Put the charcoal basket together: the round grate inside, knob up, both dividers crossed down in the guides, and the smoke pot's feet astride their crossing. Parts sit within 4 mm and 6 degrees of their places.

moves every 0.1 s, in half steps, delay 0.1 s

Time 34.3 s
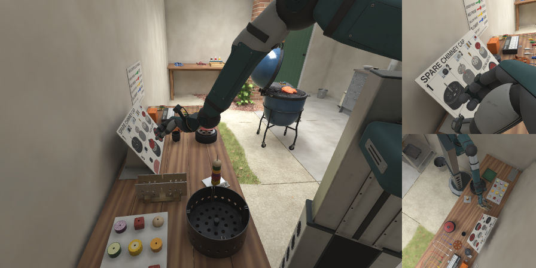C529 R460589407421559486485504599022t515529624i524566625m506565625e549486359

R502510501e500510500
R502522501e500524500
R500536500e500536500
R498548499e499546502
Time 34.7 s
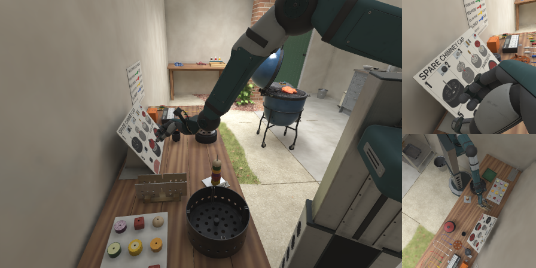C529 R460595407421559486485504599022t515529624i524566625m506565625e549491360

R500552500e497550500
R500548500e499548502
R500542500e500544500
R500542500e500542500
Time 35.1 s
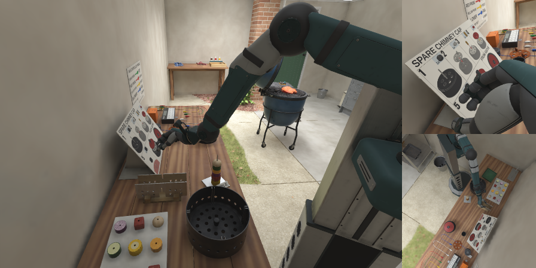C529 R460604407421559485485504599022t515529624i524566625m506565625e549501360

R500542500e500542500
R500542500e500542500
R500540500e500540500
R500538500e500538500
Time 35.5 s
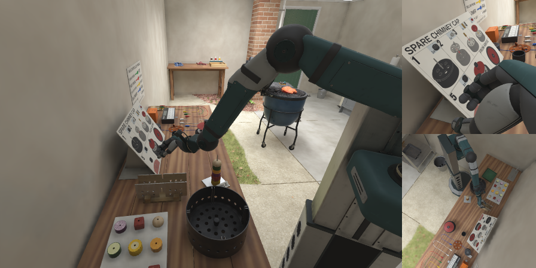C529 R460613407421559485485504599022t515529624i524566625m506565625e549510360

R502536501e500536500
R502536501e501536498
R500538500e501538498
R500534500e501536498
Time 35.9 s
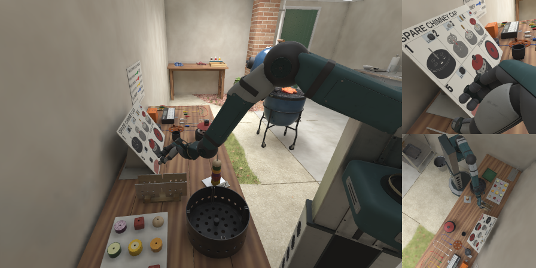C529 R460620407421559486485504599022t515529624i524566625m506565625e549518360

R500524500e504526498
hold
hold
hold
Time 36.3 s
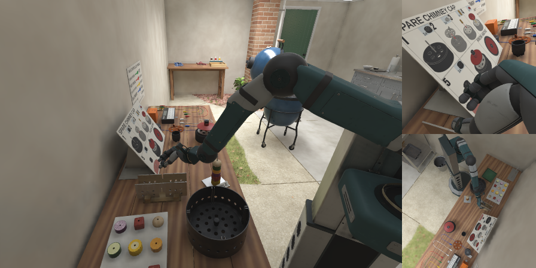C529 R460623407420559486485504599022t515529624i524566625m506565625e550521359

hold
hold
R501510498
R502522494498500499500
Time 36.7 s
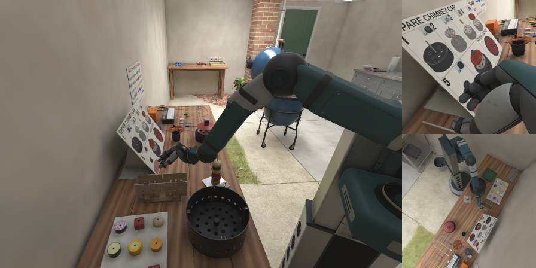C529 R460624407421559486485504599022t515529624i524566625m506565625e549522360

R503540492500498497500
R503552492500498497500
R505558494
R504554495498500499500
